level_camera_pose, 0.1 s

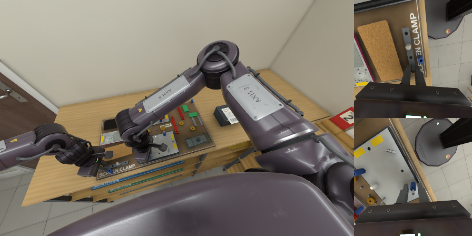R -135 573 190, 0 100 0, -11 0 -99, 24. L -341 586 141, 0 100 0, 2 0 -100, 11. Base. Camera 628, 0 81 59, 100 0 0
R466643298500600500489500401024 L415646285500600500502500400011 B500500500

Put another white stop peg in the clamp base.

L415646285500600500502500400000
